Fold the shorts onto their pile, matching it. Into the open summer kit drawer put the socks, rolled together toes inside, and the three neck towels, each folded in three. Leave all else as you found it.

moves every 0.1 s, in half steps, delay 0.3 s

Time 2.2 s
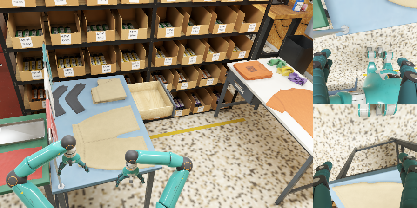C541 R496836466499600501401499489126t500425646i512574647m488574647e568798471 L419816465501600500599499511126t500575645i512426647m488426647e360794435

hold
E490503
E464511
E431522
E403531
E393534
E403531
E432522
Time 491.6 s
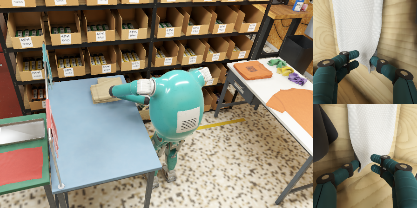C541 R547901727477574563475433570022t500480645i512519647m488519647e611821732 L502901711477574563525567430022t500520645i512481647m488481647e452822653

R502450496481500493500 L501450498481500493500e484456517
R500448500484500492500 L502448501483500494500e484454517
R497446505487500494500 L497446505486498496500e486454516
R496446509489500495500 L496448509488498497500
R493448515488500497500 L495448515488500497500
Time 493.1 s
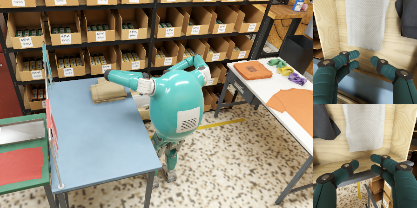C541 R546863730488594533468465588022t500480645i512519647m488519647e617787745 L501863714489594533531535412022t500520645i512481647m488481647e443789661

R492452523 L491452524500498500500
R492452523e504462502 L492452523
R492456523e504464500 L493456521
R494472513e503478499 L495472515
hold
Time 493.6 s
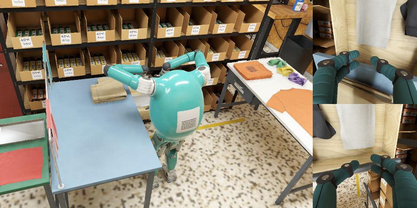C541 R544850736488594532468466589022t500480645i512519647m488519647e618778745 L498850720489594532532534412022t500520645i512481647m488481647e442780663

hold
hold
R496490509509488500500t500496500i500504500m500504500 L488490503504510506500t500504500i500496500m500496500
R492482518516478499500t500489500i500511500m500511500 L475482506508520512500t500511500i500489500m500489500
R491480520518474499500m500510500 L470480508509526513500
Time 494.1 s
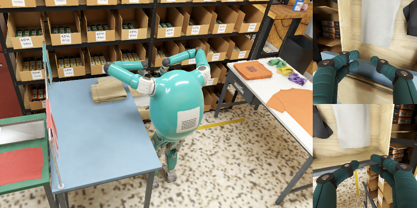C541 R543845738489594531468467589022t500480645i512519647m488519647e619775745 L498845722489594532532534412022t500520645i512481647m488481647e443777663

R489482519518472499500 L470484508509526513500
R489480519519472498500 L470482508509524513500
R491480520519472498500 L470482508509524513500
R491480520518472499500 L470480508509524513500
R491480520518472499500 L470480508509524513500
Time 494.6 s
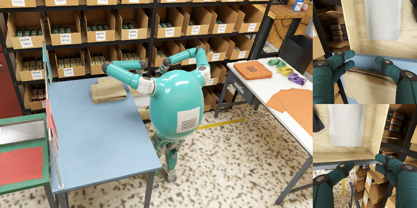C541 R541841743482589541450455574043t500470645i512529647m488529647e619772745 L491841724486590542511543410042t500530646i512471647m488471647e439773657

R491480520518474499500 L470482508509524513500
R489480519518474499500e512482499 L470482508509524513500
R490480522519472498500e512482499 L470482508509524513500
R490480522521472498500e517486497 L470482508509526513500
R491480520520472500500e520488496 L470482508509526513500
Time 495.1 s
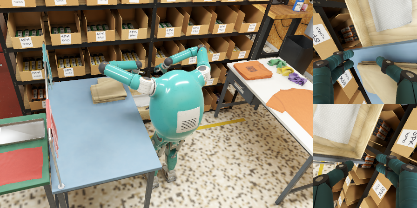C541 R538835749471582550433445551044t500469645i512530647m488530647e623768745 L483836727486584553485551415043t500531645i512470647m488470647e434769649

R491480520518472499500 L469480510509524513500
R491484520516474499500 L470484508509524513500
R490478522518474499500 L467480509509524513500
R491480520518472499500 L468482507509524513500
R491480520519472498500 L470482508509524513500
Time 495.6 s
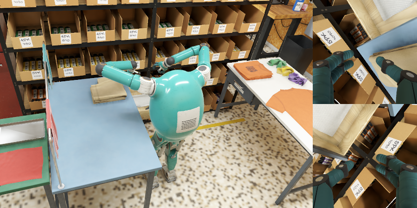C541 R535830754459573555423440521044t500469645i512530647m488530647e628764744 L475831729489577563459554426043t500531645i512470647m488470647e431766639

R490480522519472498500 L470482508509524513500
R490480522520472500500 L469482510509524513500
R490482522518474499500 L467482509509524513500
R492482523518474499500 L469480510509524513500
R490478522518472499500e519484491 L467480509509524513500
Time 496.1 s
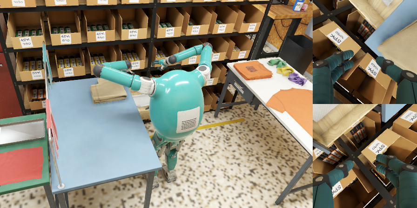C541 R532824760446564554420440490044t500469645i512530647m488530647e634762742 L466825732495570571438553443043t500531645i512470647m488470647e429763630

R490480522518472499500e517484492 L468482507509524513500
R490480522518472499500 L468482507509526513500
R492482523518472499500 L470486508509526513500
R490478522518472499500 L469480510509524513500e504478491
R490480522518474499500 L469482510509524513500e506472496
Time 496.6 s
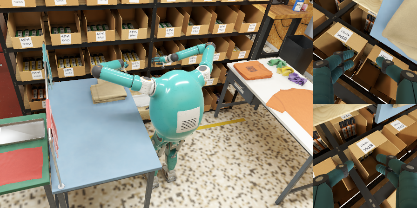C541 R529818766433556549426445461044t500469645i512530647m488530647e638759741 L458820734504564577420549464043t500531645i512470647m488470647e429760623

R493482521518476499500 L470482508508522512500e505478498
R492482518516476499500 L472484507508520510500
R492484518514478498500 L474486508508520510500
R492482518513478500500 L472484509508520512500
R492486516513480500500 L476486509506518511500
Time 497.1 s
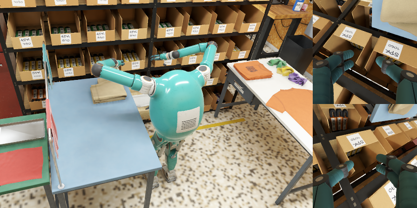C541 R527813771423549541437454437044t500469645i512530647m488530647e640756739 L451816737513558580410541484043t500531645i512470647m488470647e430755621

R495490511509488500500 L488492503504512506500
L497496501
hold
hold
hold
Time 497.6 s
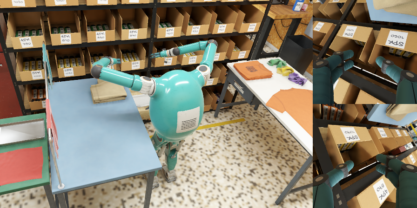C541 R524809775417546532449463422044t500469645i512530647m488530647e639753739 L445812739521555581406534502043t500531645i512470647m488470647e429758620

B500500504
B500501510
B500502517
B501503525
B501503532
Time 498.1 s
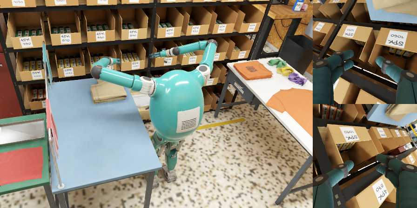C541 R523809774417546531450463421044t500469645i512530647m488530647e638753740 L444812737520555581406534500043t500531645i512470647m488470647e429758618

B501504538
B501504545
B501505551
B501506557
B501507562
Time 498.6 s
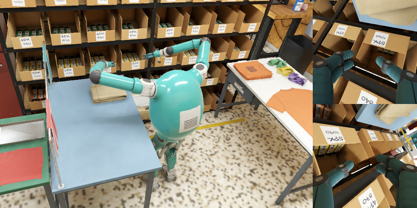C541 R503809767414546521460463416044t500469645i512530647m488530647e622753748 L429812720510555583407534489043t500531645i512470647m488470647e430758600

B501507567
B501507571
B502507574
B502508578
B502508581
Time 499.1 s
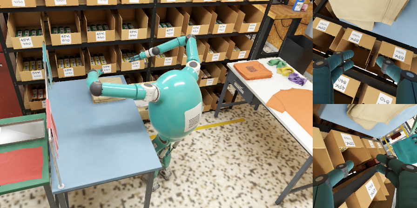C541 R469809747411546499482463409044t500469645i512530647m488530647e589753756 L409812684490555583412534467043t500531645i512470647m488470647e438758568

B501508582
B501508583
B501509585
B502509585
B502509584
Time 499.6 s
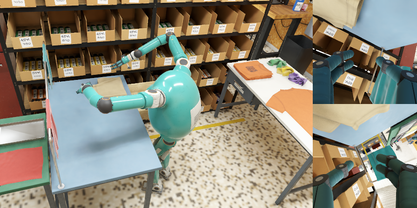C541 R437809716415546476507463407044t500469645i512530647m488530647e555753757 L396812639468555577424534444043t500531645i512470647m488470647e453758538

B501508583
B501508581
B501508579
B502508576
B502507572
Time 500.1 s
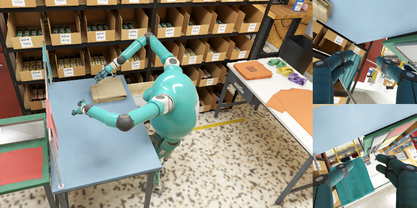C541 R411809665428546448538463415044t500469645i512530647m488530647e504753742 L399812579443555562448534422043t500531645i512470647m488470647e490758501

B501507568
B501506563
B501506558
B501505553
B501505547
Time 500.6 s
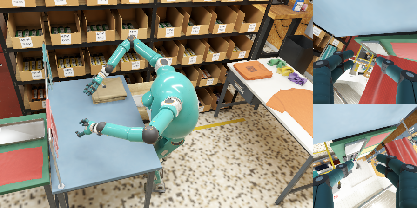C541 R404809622444546431559463428044t500469645i512530647m488530647e473753721 L415812535429555545470534411043t500531645i512470647m488470647e524758484

B501504540
B501503534
B501503527
B500502520
B500501512
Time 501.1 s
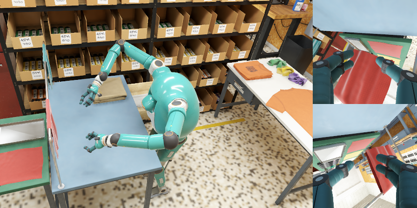C541 R406809594457546423570463439044t500469645i512530647m488530647e457753703 L431812511423555532486534407043t500531645i512470647m488470647e546758479

B500500506
hold
hold
hold
hold
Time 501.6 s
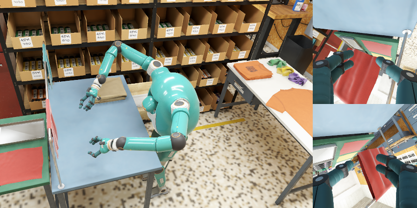C541 R407809588460546421573463442044t500469645i512530647m488530647e453753699 L435812505421555529490534407043t500531645i512470647m488470647e552758478

E500493
E500472
E500439
E500407
E500385
E500381
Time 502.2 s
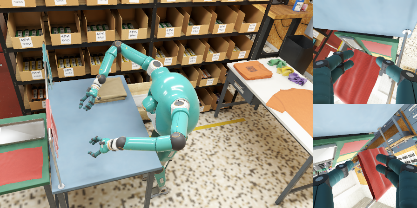C541 R407809588460546421573463442044t500469645i512530647m488530647e453753699 L435812505421555529490534407043t500531645i512470647m488470647e552758478

E500394
E500424
hold
hold
hold
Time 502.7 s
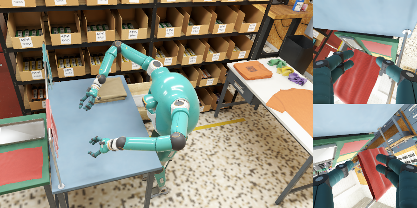C541 R407809588460546421573463442044t500469645i512530647m488530647e453753699 L435812505421555529490534407043t500531645i512470647m488470647e552758478

hold
hold
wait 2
R484506480499500504500 L481504493499500504500
R465514460497500508500 L462508487495498509500
R456518451497502508500 L455512482494498511500
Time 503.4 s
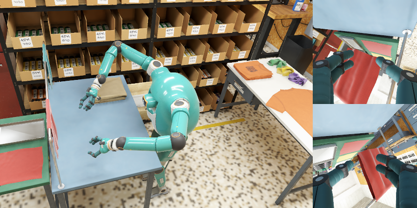C541 R407809588460546421573463442044t500469645i512530647m488530647e453753699 L435812505421555529490534407043t500531645i512470647m488470647e552758478

R458514451497502508500 L455508482494498511500
R460514452497502508500 L457508483494498511500
R462514453497502509500 L457508483494498511500
R459516454497502509500 L457510483494498511500
R457516453497500509500 L457508485496498511500
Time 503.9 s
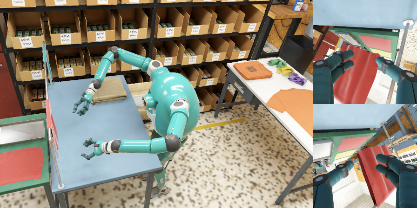C541 R396813575457542420575467442044t500469645i512530647m488530647e447761687 L424814501416549525488529405043t500531645i512470647m488470647e544764479

R460514452497500508500 L455508484496500511500
R460514452497502508500 L455508482493498513500
R460514452497502509500 L457510483493498513500e469534510
R463514455497502509500 L460508486494498511500e471534511
R478510473 L474506491e482524509
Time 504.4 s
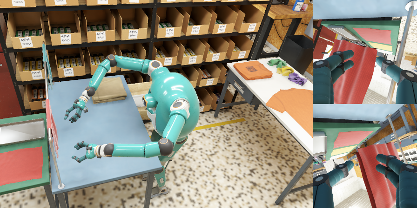C541 R385817563453536419577471442044t500469645i512530647m488530647e444771673 L412816496411541522487523404043t500531645i512470647m488470647e537774480

R493502491
hold
hold
hold
hold
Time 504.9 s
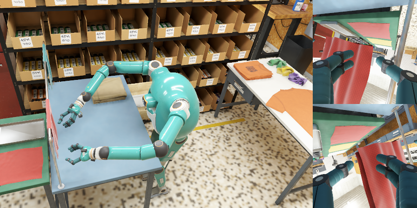C541 R380818556451533419577474442044t500469645i512530647m488530647e444777665 L406817494409537520487520403043t500531645i512470647m488470647e533779482

R494502494
R488504485
R486508480
R485508482502500501500
R484508484
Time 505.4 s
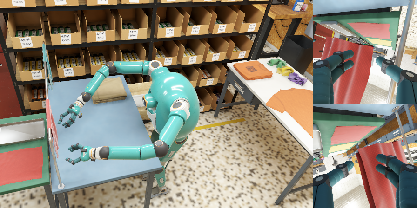C541 R379819555451533419577474442044t500469645i512530647m488530647e444777663 L407817494409537520487520403043t500531645i512470647m488470647e533779482

R484506484
R485510482
R488506481
R491504482
R500504483
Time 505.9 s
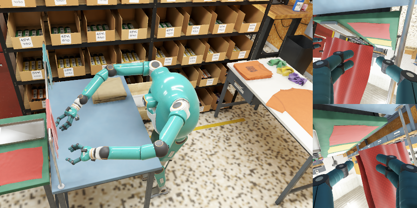C541 R374822550451534420577474442044t500469645i512530647m488530647e445779655 L407817494409537520487520403043t500531645i512470647m488470647e533779482

R504504482
R502502482
R503502480
R502504482
R502502488
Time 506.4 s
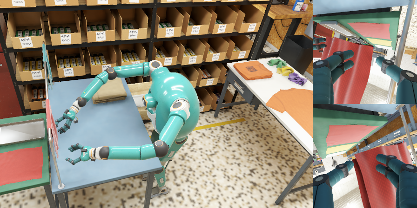C541 R374823545451534420577474442044t500469645i512530647m488530647e447780648 L407817494409537520487520403043t500531645i512470647m488470647e533779482

hold
hold
hold
hold
hold
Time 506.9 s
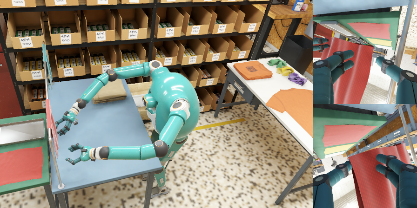C541 R374823543451534420577474442044t500469645i512530647m488530647e447780646 L407817494409537520487520403043t500531645i512470647m488470647e533779482

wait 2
Rt500505500i500494500m500495500
R501500503
Rm500495500
R501502503t500505500i500494500m500495500
R502502501t500505500i500494500m500495500
Rm500495500
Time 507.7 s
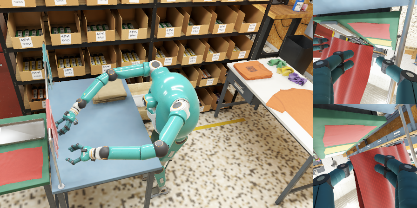C541 R375823543451534420577474442035t500473645i512525647m488525647e447780646 L407817494409537520487520403043t500531645i512470647m488470647e533779482

Rt500505500i500494500m500495500
Rt500505500i500494500m500495500
Ri500494500m500495500
Rt500505500i500494500m500495500
Rt500505500i500494500m500495500
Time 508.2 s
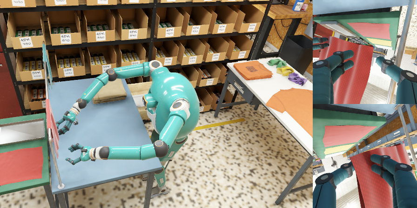C541 R375823543451534420577474442021t500480645i512517647m488519647e447780646 L407817494409537520487520403043t500531645i512470647m488470647e533779482

Ri500494500m500495500
Rt500505500i500494500m500494500
Rt500505500i500494500m500494500
Ri500494499m500494499
Rt500505500i500494499m500494499
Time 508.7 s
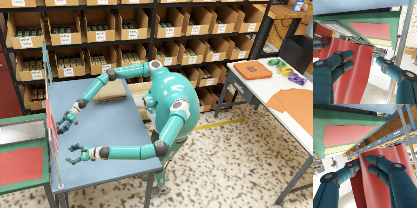C541 R375823543451534420577474442007t500487645i512509647m488512647e447780646 L407817494409537520487520403043t500531645i512470647m488470647e533779482

Rt500505500i500494500m500495500
Rm500495500
Rt500501500m500494500
Rt500507497i500493497m500495498
Rt500517492i500485493m500488494
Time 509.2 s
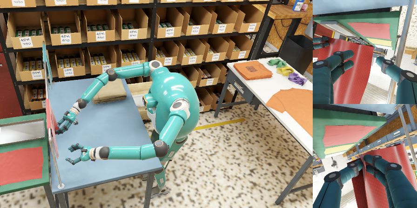C541 R375823543451534420577474442000t500490647i512505649m488507648e447780646 L407817494409537520487520403043t500531645i512470647m488470647e533779482

Rt500526485i500478487m500481489
Rt500529483i500476486m500479488
hold
R502498501m500481489
R513498507501500498500
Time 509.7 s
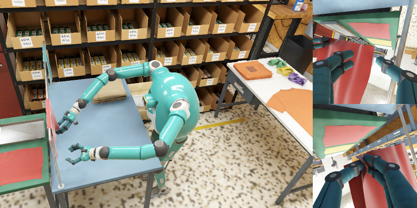C541 R375823543451534420577474442000t500491646i512504648m488503646e447780646 L407817494409537520487520403043t500531645i512470647m488470647e533779482

R523496512501500496500
R529496514499500496500
R530494517499500496500
R530498517502498494500 L500500500
R529496514502498494500
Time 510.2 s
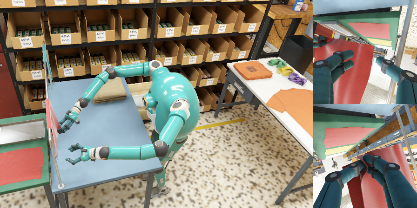C541 R379822545451535420577473442000t500492646i512504648m488502646e446778652 L407817494409537520487520403043t500531645i512470647m488470647e533779482

R528494516502500494500
R528492518
R524490521501500496500
R524492521502500494500
R525490519502500494500
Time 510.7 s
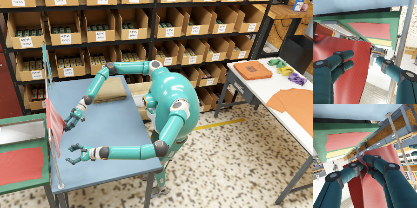C541 R387821550453538420576470442000t500492646i512504648m488502646e444774660 L407817494409537520487520403043t500531645i512470647m488470647e533779482

R524492517
R515494512501500498500
hold
hold
hold
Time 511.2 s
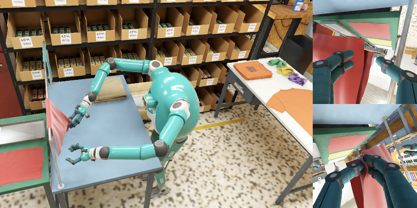C541 R393819555454540421574468441000t500492646i512504648m488502646e444769667 L407817494409537520487520403043t500531645i512470647m488470647e533779482

hold
hold
hold
hold
hold
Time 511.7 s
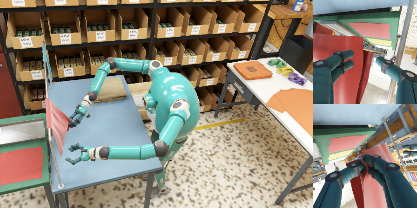C541 R393819555454540421574468441000t500492646i512504648m488502646e444769667 L407817494409537520487520403043t500531645i512470647m488470647e533779482

hold
hold
hold
hold
L487506506502504501500
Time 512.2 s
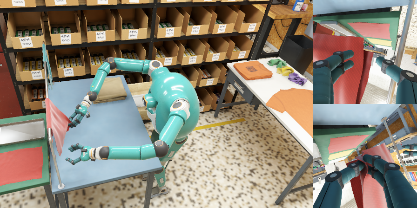C541 R393819555454540421574468441000t500492646i512504648m488502646e444769667 L407817494409537520487520403043t500531645i512470647m488470647e533779482

L473514510502508501500
L468520512504508501500
L468516512504508501500
L470516513504508501500
L470516513504508501500
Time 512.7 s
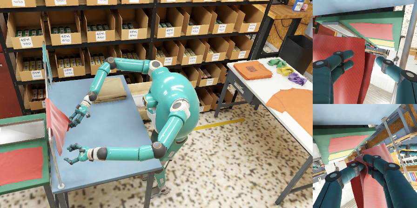C541 R393819555454540421574468441000t500492646i512504648m488502646e444769667 L402819496410536525482522404043t500531645i512470647m488470647e529787484

L471518511504508501500
L470516513503508503500
L474512520
L478510526500502500500
L479506529
